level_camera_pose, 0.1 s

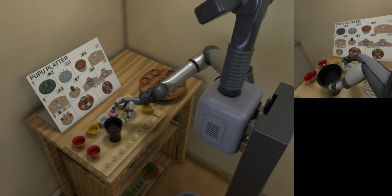R -120 849 802, -54 57 -61, -75 0 66, 71, tips 12 -2 105, 20 81 105, 5 81 105, -8 34 55. Base. Camera 975, 0 68 73, 100 0 0
R470712450446557439425500566071t500500500i500500500m500500500r500500500 B500500500

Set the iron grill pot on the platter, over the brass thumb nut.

R470714450446557439425500566071
